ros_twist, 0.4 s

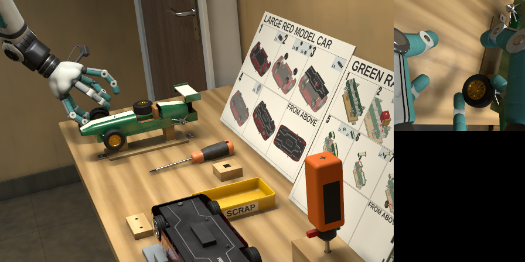R 441 356 81, 65 -24 -72, -43 -90 -8, 90, tips 0 -53 146, 50 -16 146, 32 44 147, -31 43 146, -50 -16 147. Base. Camera 218 -1226 628, 26 89 -38, 94 -32 -11

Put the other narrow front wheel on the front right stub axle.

twist: {linear: {x: -0.016, y: -0.020, z: -0.053}, angular: {x: -0.56, y: 0.58, z: 0.57}}
gripper: {position: 0.087}
thumb: {thumb_x: 0.000, thumb_y: 0.000, thumb_z: 0.000}
index: {index_x: 0.000, index_y: 0.000, index_z: 0.000}
middle: {middle_x: -0.001, middle_y: -0.005, middle_z: 0.000}
ring: {ring_x: 0.000, ring_y: 0.000, ring_z: 0.000}
little: {little_x: 0.000, little_y: 0.000, little_z: 0.000}
cmd_vel: {linear: {x: 0.000, y: 0.000}, angular: {z: 0.000}}
